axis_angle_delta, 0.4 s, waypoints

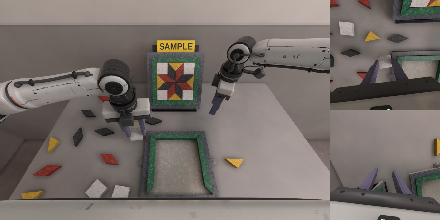R 500 -220 55, 0 0 -100, -93 38 0, 56. L 369 110 62, 1 1 -100, 11 -99 -1, 46. Base. Head 0 53. Camera 145 0 496, 61 0 -79, 0 -100 0

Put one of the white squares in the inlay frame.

right position: 0.0 0.0 0.0
left position: -2.2 -7.8 0.1; rotation: -0.03 0.01 -1.00 5.4; gripper: 3.7
base: 0.0 0.0 0.0
head: -0.1 -0.1
